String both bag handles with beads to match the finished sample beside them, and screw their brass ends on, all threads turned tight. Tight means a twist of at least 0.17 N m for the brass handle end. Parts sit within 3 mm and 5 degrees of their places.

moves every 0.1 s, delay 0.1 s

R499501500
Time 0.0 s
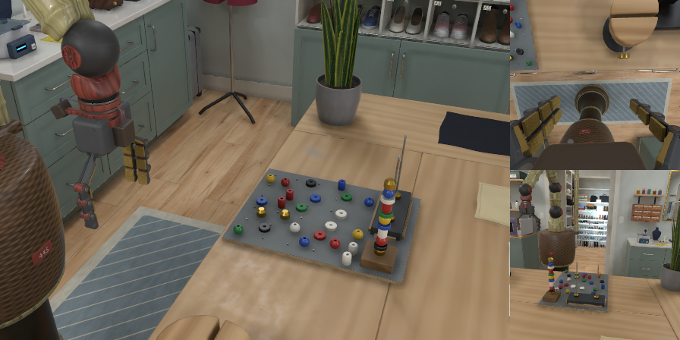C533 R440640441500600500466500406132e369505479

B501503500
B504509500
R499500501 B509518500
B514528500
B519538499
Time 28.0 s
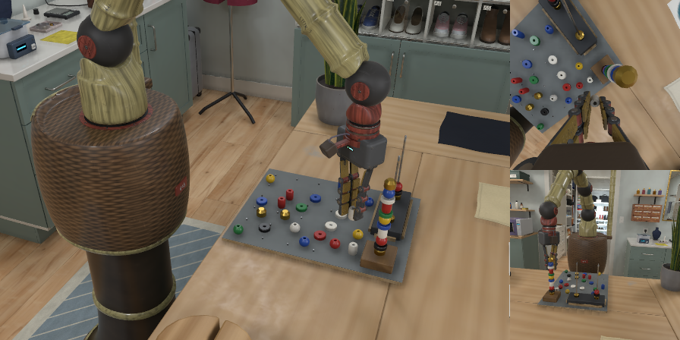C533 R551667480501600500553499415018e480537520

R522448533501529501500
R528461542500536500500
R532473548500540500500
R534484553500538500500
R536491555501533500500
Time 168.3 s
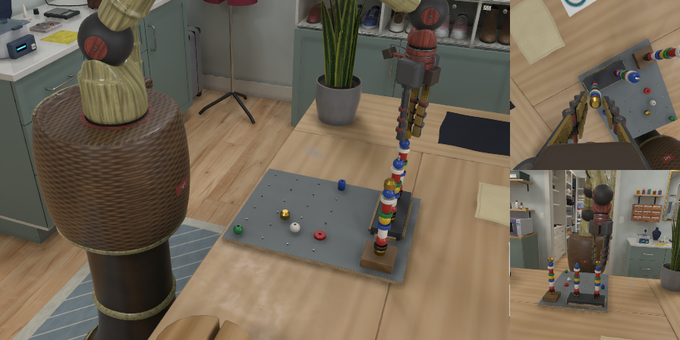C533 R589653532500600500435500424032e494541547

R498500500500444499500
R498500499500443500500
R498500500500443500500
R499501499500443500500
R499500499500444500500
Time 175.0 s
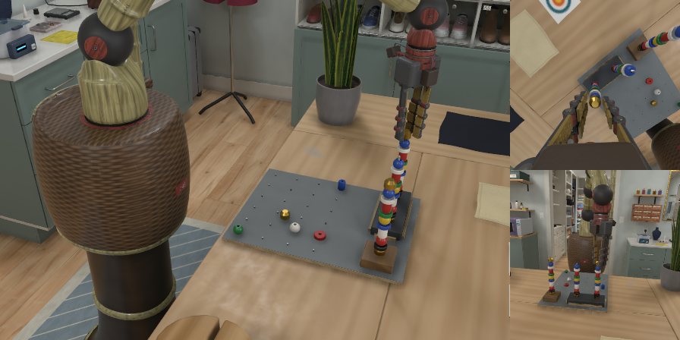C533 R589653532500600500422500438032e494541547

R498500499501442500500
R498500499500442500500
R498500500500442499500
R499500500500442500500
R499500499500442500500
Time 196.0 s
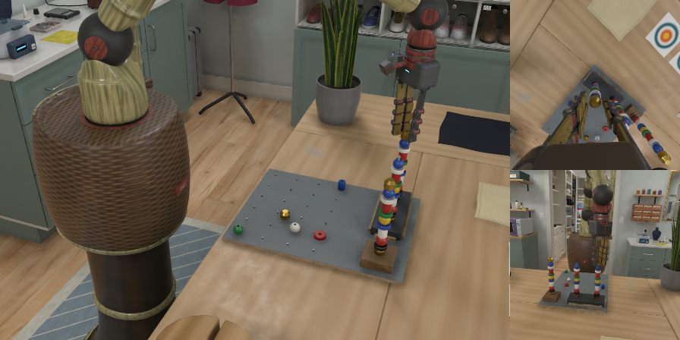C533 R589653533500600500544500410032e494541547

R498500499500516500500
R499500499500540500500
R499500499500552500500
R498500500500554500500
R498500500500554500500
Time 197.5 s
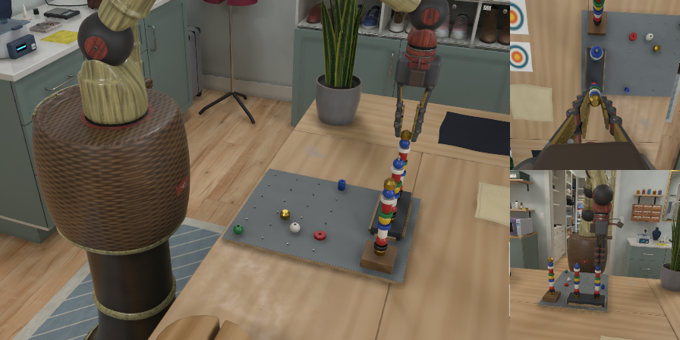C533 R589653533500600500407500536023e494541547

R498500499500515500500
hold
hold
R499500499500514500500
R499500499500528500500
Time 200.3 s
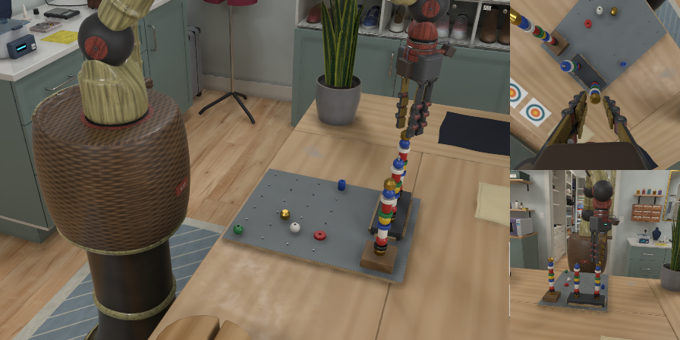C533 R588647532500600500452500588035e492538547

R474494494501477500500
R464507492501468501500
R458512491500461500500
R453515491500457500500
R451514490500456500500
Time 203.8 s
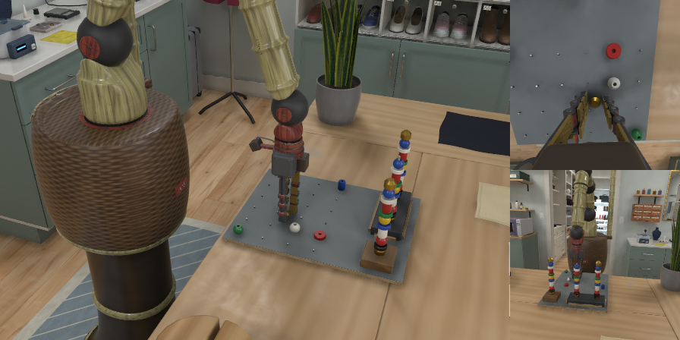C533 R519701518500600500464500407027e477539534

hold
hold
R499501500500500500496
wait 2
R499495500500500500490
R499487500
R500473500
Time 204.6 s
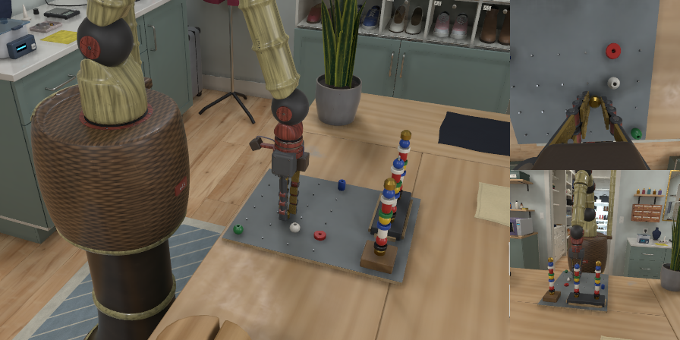C533 R519700518500600500464500407023e476538534

R503463499
R516456497
R528456495
R541457494
R547459493
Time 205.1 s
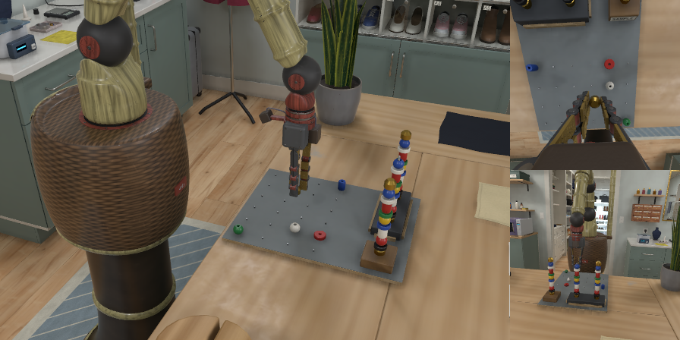C533 R526680517500600500464500407023e469528538

R550460493
R550460492
R550459492
R549459492
R550461493
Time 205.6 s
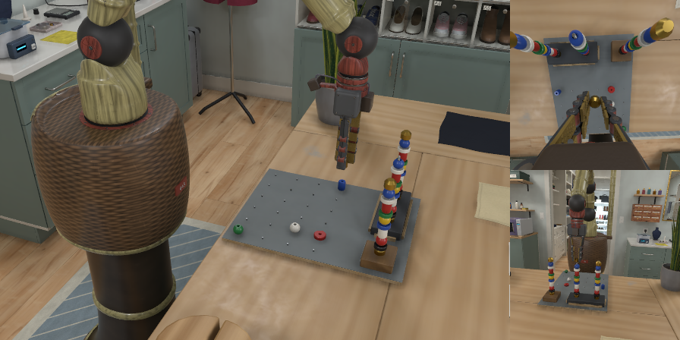C533 R552659513499600500464500407023e473526539

R550464492
R547475492
R542486493
R530496496
R518500497
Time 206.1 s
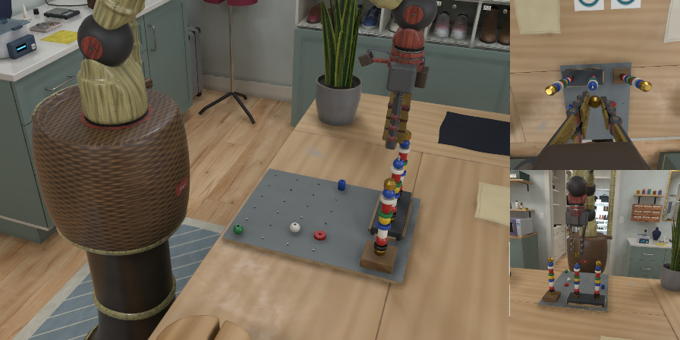C533 R576645509499600501464500407023e484533537

R506501499
hold
hold
hold
hold
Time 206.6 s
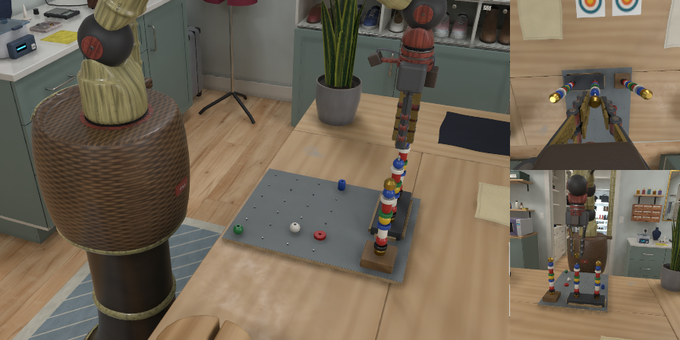C533 R580645509500600500464500407023e487535537

hold
hold
R499506499
R499512499
R499515500
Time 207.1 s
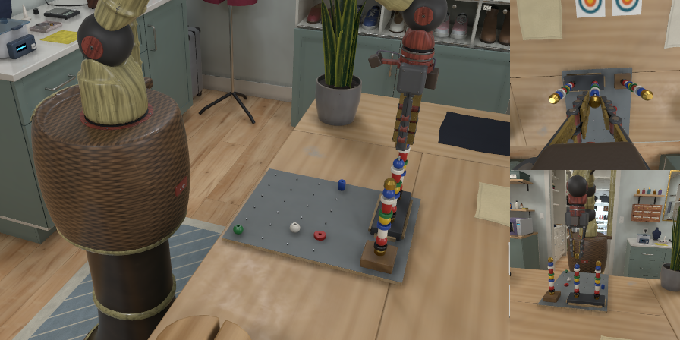C533 R580646509500600500464500407023e487536537

R499513500
R499511500
R498509500
R498505500
hold
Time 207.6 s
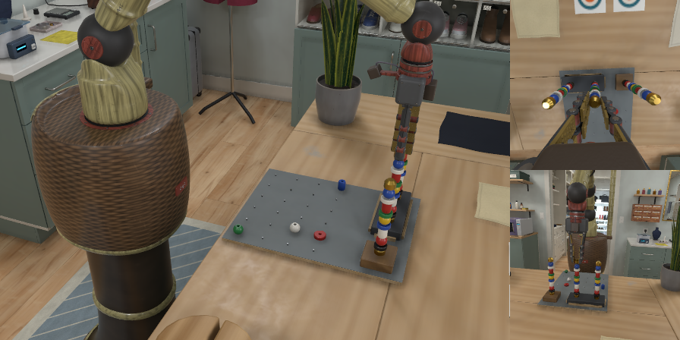C533 R580652509500600500464500407023e489538536

hold
R499502500500522500500
R499502500500544500500
R499502500499556500500
R499502500499557500500
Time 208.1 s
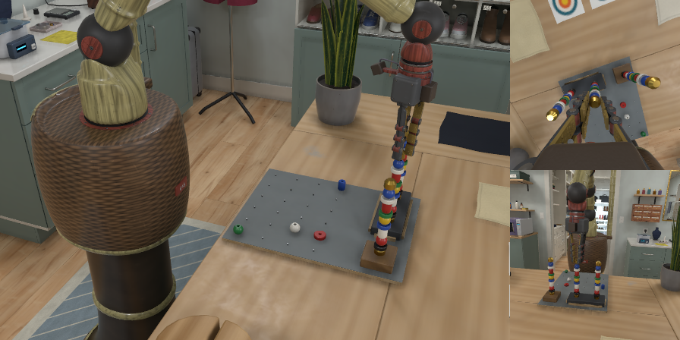C533 R580652509500600500432500427023e489539536

R499502500500557500500
R499502500500557499500
R499502500500557499500
R499502500499557500500
R499502501499557500500
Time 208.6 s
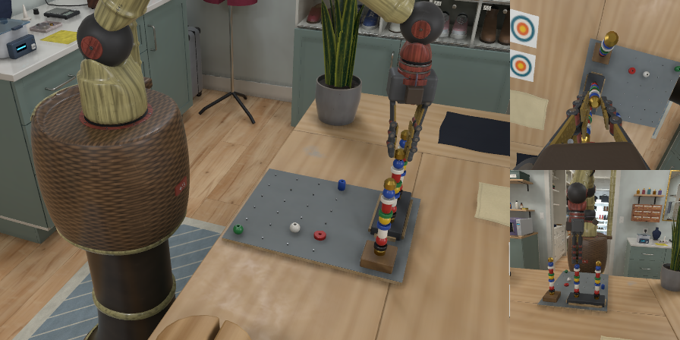C533 R579652509500600500402500518023e489538536

R499502501499557500500
R499502501500557499500
R500502500500557499500
R500502500499557499500
R500502500499554500510
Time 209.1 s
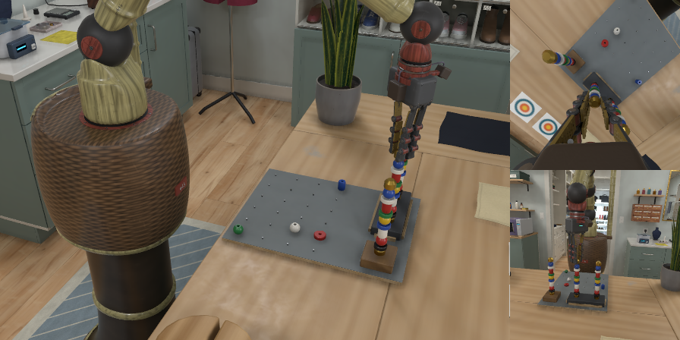C533 R579652509500600500462499592023e489538536

R500502500499537500509
R500502500499518499500
hold
hold
R498500500500500500500
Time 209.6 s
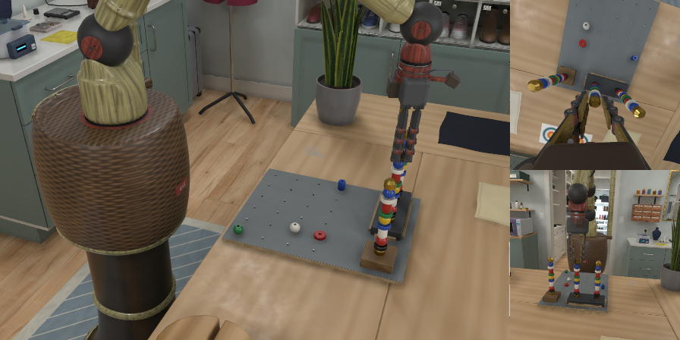C533 R580653509500600500505500600031e489539536

hold
hold
hold
hold
R500501499500492500500
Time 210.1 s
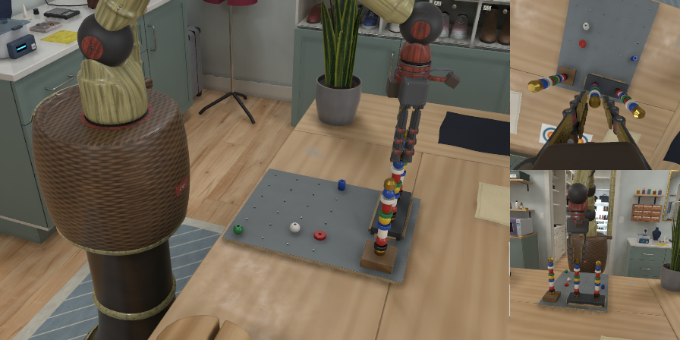C533 R579652509500600500505500600032e489538536

R500502499500482500500
R499502500500466500500
R498501500501453500500
R498500500501445499500
R499500499501444499500
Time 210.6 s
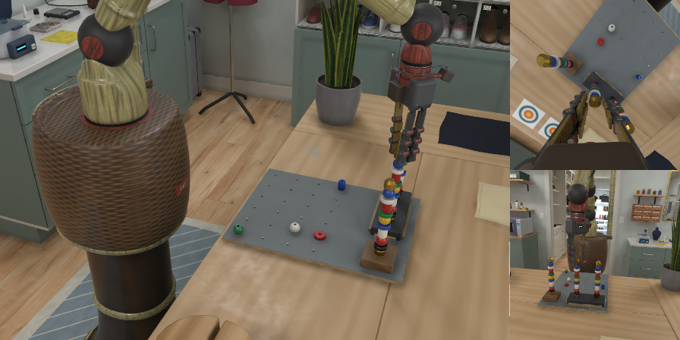C533 R580653509500600500453500588032e489539536

R499500500500444500500
R499500500500443500500
R499501500500443500500
R498501499500443500500
R498500500500444500500
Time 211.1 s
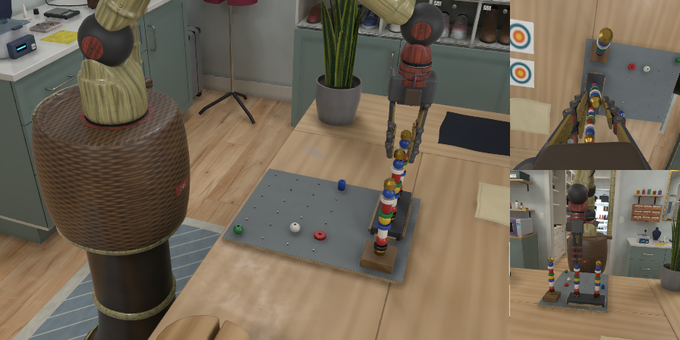C533 R580653509500600500400500508032e489539536

R498500500501444500500
R499500500501443500500
R499501499501443500500
R499500500500444500500
R498500500500444499500
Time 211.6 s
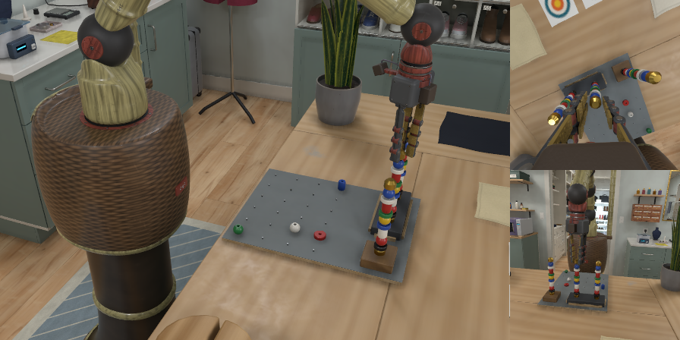C533 R580653509500600500440500420032e489539536

R498500500500443499500
R498500499500443500500
R499500500500443500500
R500501500501444500500
R499501500501444500500
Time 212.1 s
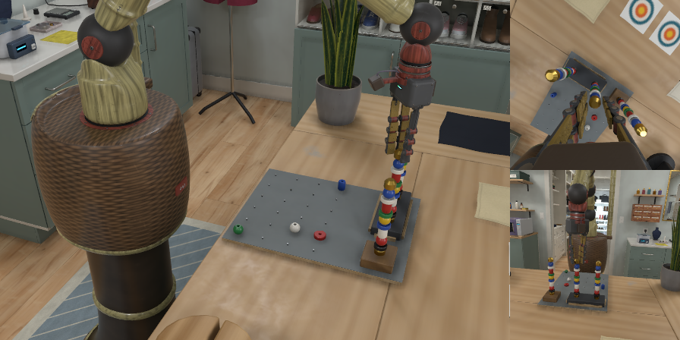C533 R580653509500600500535500407032e489539536

R498500499500443500500
R498500500500443500500
R498500500500444500500
R499501500500444499500
R499500500501443499500
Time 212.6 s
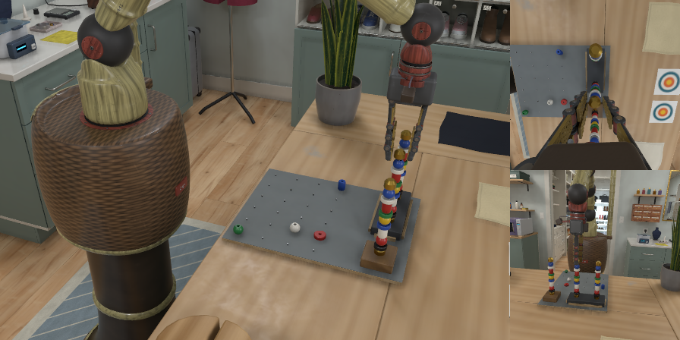C533 R580653509500600500598500479032e489539536

R498500500501443500500
R499500499500443500500
R499501500500444500500
R499501500500447500468
R498500500500464500500
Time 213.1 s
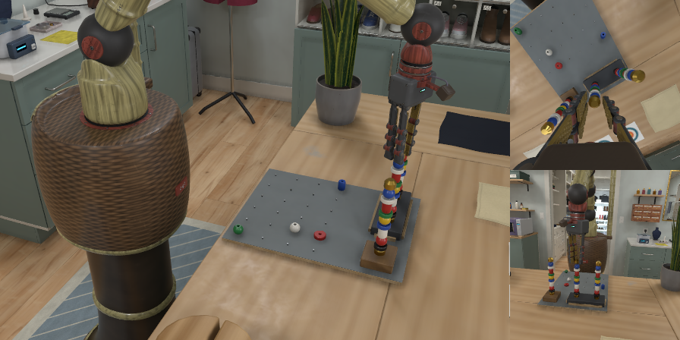C533 R580653509500600500570500571032e489539536

R498500500500487499500
R498500500500518499500
R498500499500543500500
R499500500500556500500
R499500500500558500500
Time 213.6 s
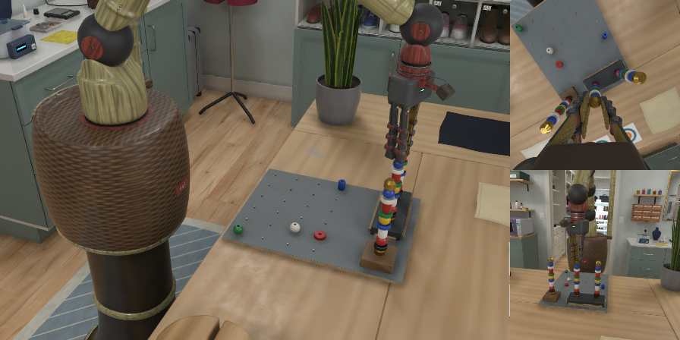C533 R580653509500600500581500559023e489539536

R499500500500558500500
R499500500500558500500
R499500500500558500500
R499500500500558500500
R499500500499558500500
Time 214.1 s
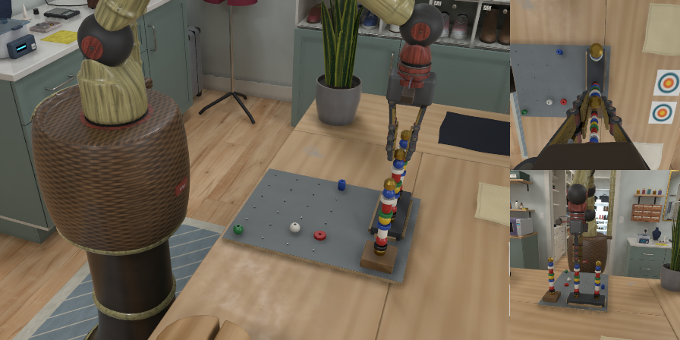C533 R580653509500600500592500461022e489539536

R499500500499558500500
R500500500500558500500
R500500500500558500500
R500500500499558500500
R500500500499558500500
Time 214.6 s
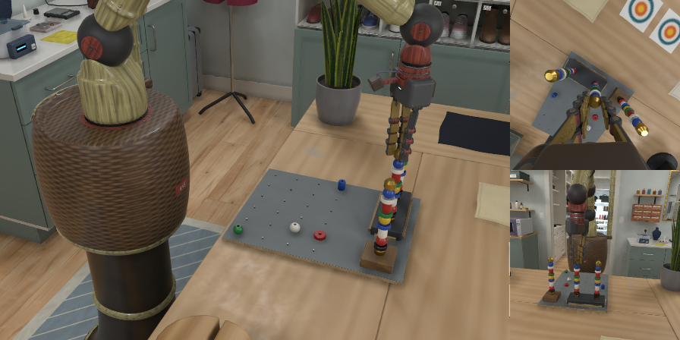C533 R580653509500600500514500401022e489539536

R500500500499558500500
R500500500499558500500
R499500500499558500500
R499500500499558500500
R499500500499559500500
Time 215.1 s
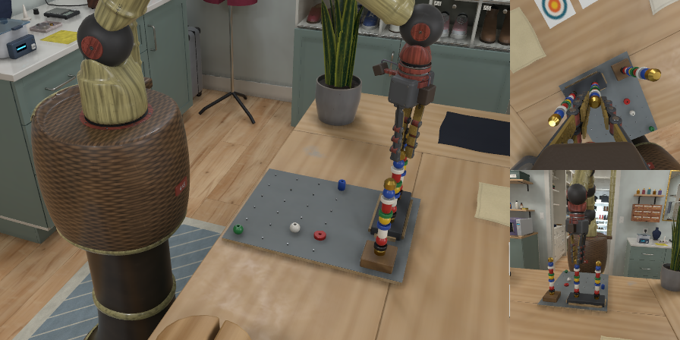C533 R580653509500600501422501437022e489539536

R499500500499559501500
R499499500499558501500
R499499500499558501500
R499499500499558501500
R499499500500558501500
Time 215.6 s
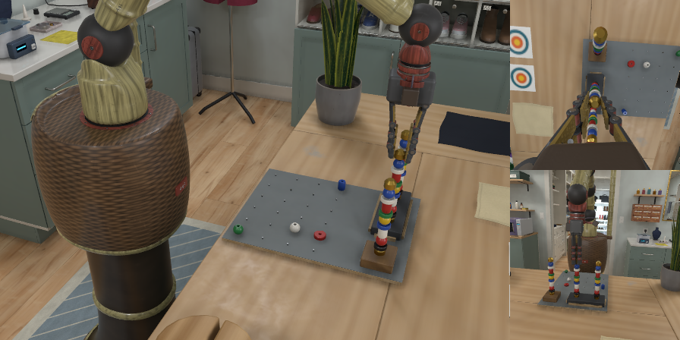C533 R580653509501600500406501535022e489538536

R499499500500558501500
R499499500500558501500
R499499500500558500500
R499499500500555500510
R499499500500537500509
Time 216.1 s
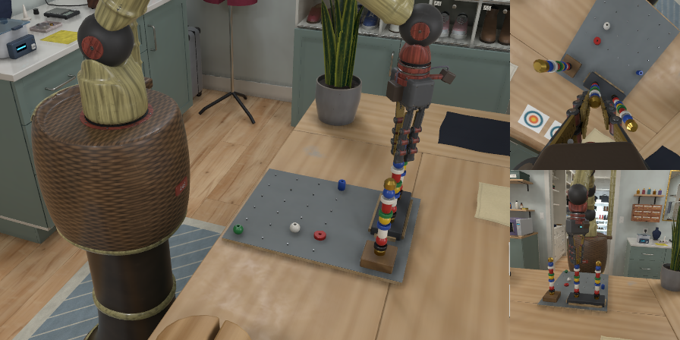C533 R580653509501600499481501598022e489539536

R499499500501517500500
hold
Re506500498
hold
R499501499500500500500
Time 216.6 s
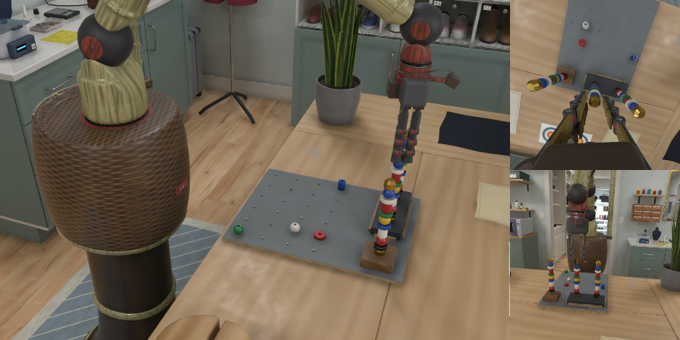C533 R580653509500600500505500600032e489538536

hold
R498500500
hold
hold
hold
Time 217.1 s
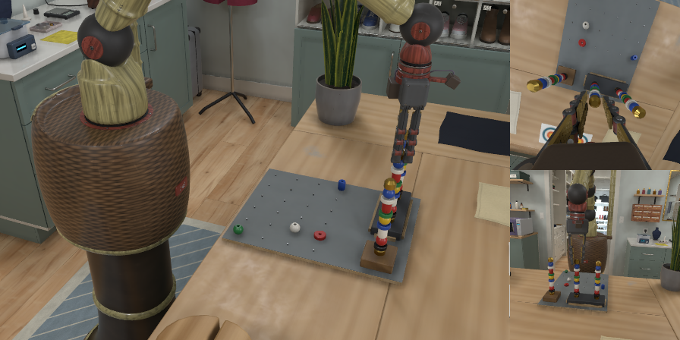C533 R580653509500600500505500600032e489538536

R499501499500477500500
R499501499500454500500
R499500500500443500500
R498500500500442500500
R498500500500442500500
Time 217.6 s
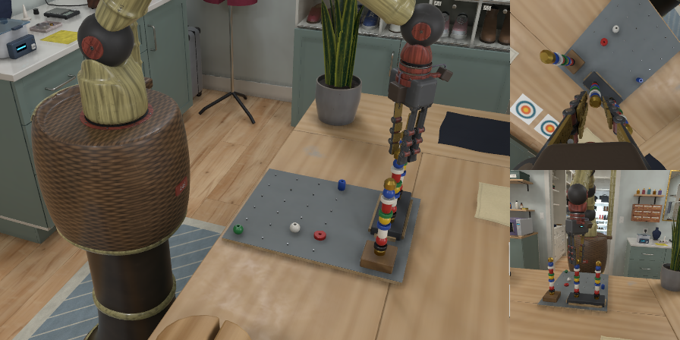C533 R580653509500600500447500585032e489538536

R498500500501442500500
R499500500501442500500
R499500499501442500500
R499500500500442499500
R499500500500442499500
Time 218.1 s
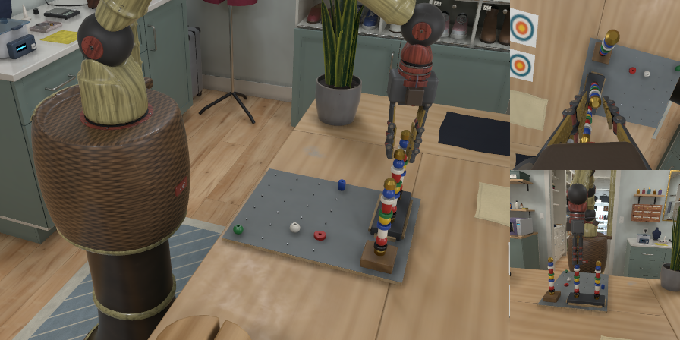C533 R580653509500600500400500498032e490539536

R498500500500442500500
R498501499500442500500
R499501499501442500500
R499500500501442500500
R498500500500442500500
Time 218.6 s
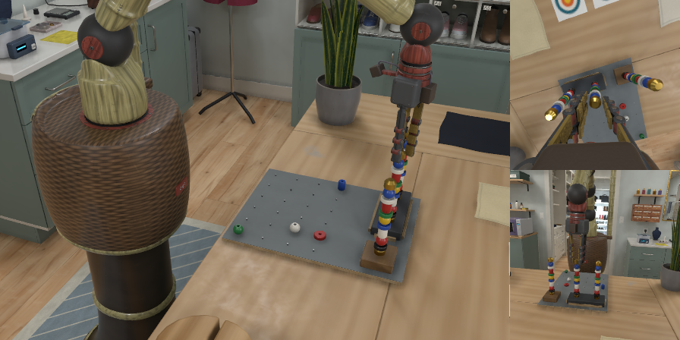C533 R580653509500600500451500413032e489538536

R498500500500442500500
R498500500500442500500
R499501500500442500500
R499501500500442499500
R499501500501442500500
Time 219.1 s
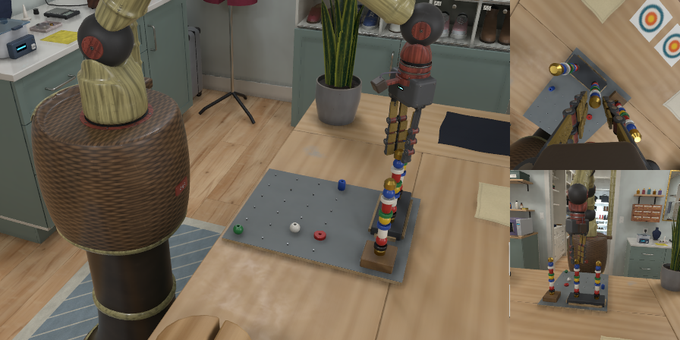C533 R580653509500600500549500413032e489538536

R499500499501442500500
R499500499500442500500
R498500500500442499500
R498500501500442499500
R498500500500442500500
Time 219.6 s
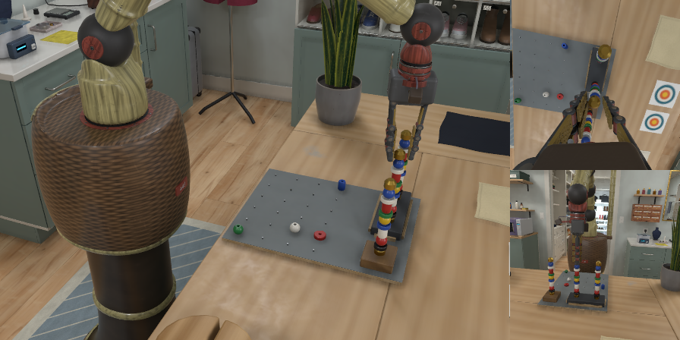C533 R580653509500600500600500497032e489538536

R499500499500442500500
R499501499501442500500
R499500500501446500468
R498500500500464500500
R499500500500487500500
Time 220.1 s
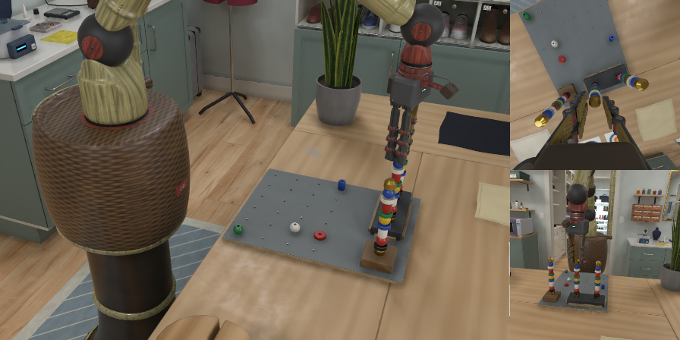C533 R580653509500600500558500582032e489539536

R498501500500518500500
R499500500500543500500
R498500500500555500500
R499500500499557500500
R498500499499558500500
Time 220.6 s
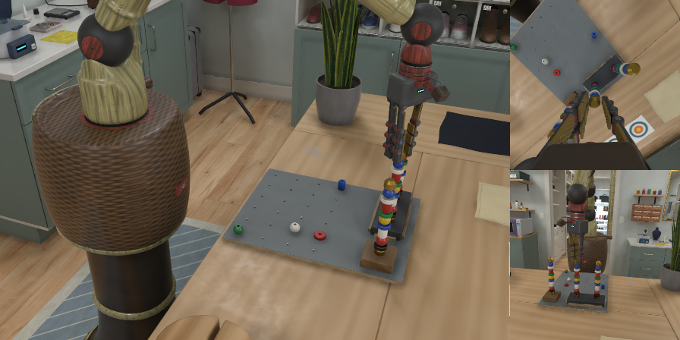C533 R580653509500600500591500541025e489539536

R499500500500558500500
R499500500500558500500
R499500500500558500500
R499500500499558500500
R499500500500558500500
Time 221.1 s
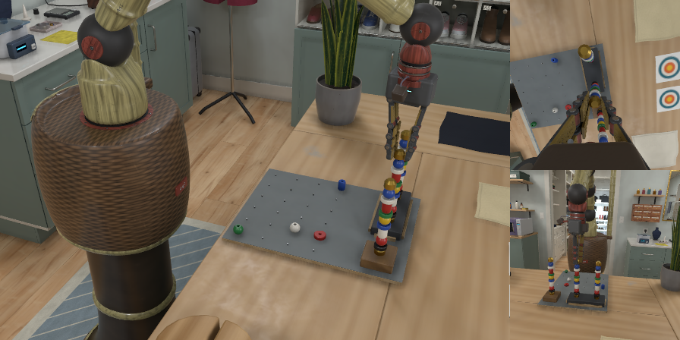C533 R580653509500600500582500443023e489538536

R499500500500558500500
R499500500500558500500
R499500500500558500500
R499500500500558500500
R499500500500559500500
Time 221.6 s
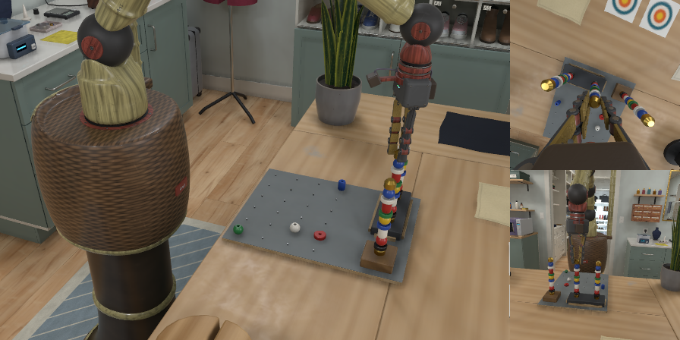C533 R580653509500600500494500400022e489538536

R499500500500559500500
R499500500500558500500
R500500500499558500500
R500500500499558500500
R500500500499558500500
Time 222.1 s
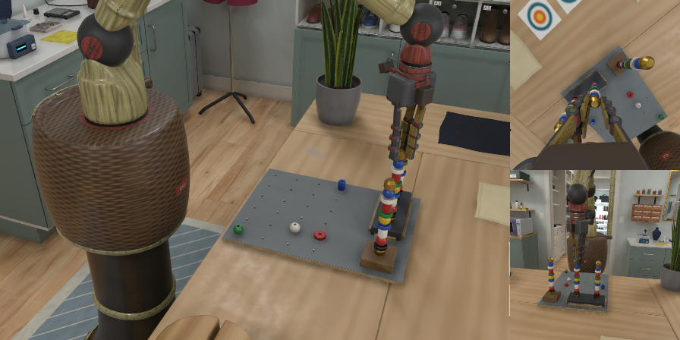C533 R580653509500600500411500455022e489539536

R500500500500558499500
R500500500500558499500
R500500500499558499500
R500500500499558500500
R500500500499558500500
